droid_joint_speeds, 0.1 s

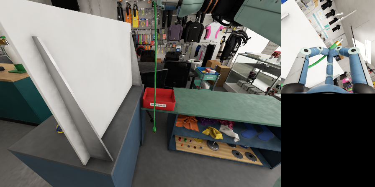R joints 35 -6 73 106 89 -18, 448 36 661, 52 84 17, 68 -53 51, 1, tips 0 -5 134, 6 6 129, -7 11 134. Torso joints 149. Base. Head -17 32. Camera 69 184 562, 81 -25 -53, -30 -95 0

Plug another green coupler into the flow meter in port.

[0.00, 0.01, -0.01, 0.00, 0.00, 0.00, 0.90, 0.000, 0.000, 0.000, 0.000, 0.000, 0.000, 0.000, 0.000, 0.000, 0.000, -0.061, 0.097, -0.14, 0.00, 0.00]
